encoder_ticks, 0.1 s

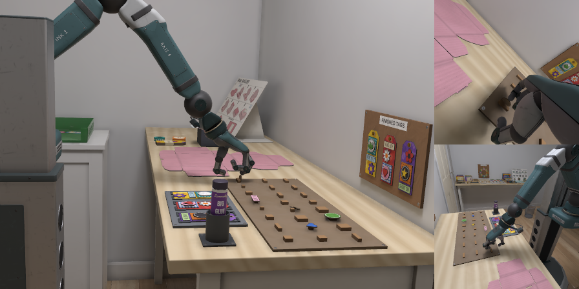R joints 86 38 108 -2 0, 118 -576 16, 0 1 -100, 7 -100 -1, 25, tips 17 19 107, 16 74 107, 6 43 74. Torso joints 595. Base. Camera -1214 -300 343, 97 -17 -17, -16 -99 4
3024,2478,3278,2023,2047,25,17,19,107,16,74,107,6,43,74,595,0,0,2048

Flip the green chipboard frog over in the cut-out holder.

3024,2481,3276,2025,2047,26,17,19,106,15,76,108,6,43,74,595,0,0,2048
